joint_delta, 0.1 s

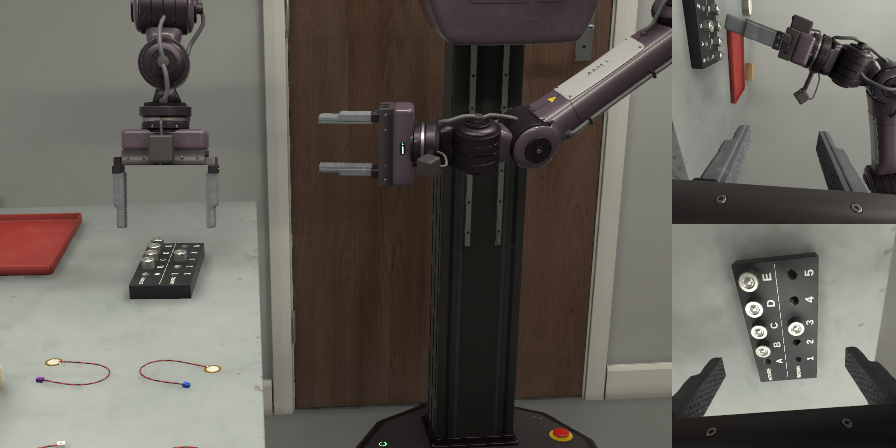R joints 16 94 -35 93 -56 0 -83, 430 -553 82, 26 -2 -97, 8 100 0, 110. L joints 70 -3 -120 74 28 20 -13, 360 -327 163, -18 -98 0, 0 0 100, 60. Torso joints 790. Camera 1786 -433 533, -94 8 -32, 8 100 -1

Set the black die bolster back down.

R518525516516467519513500 L500500500499499500500500
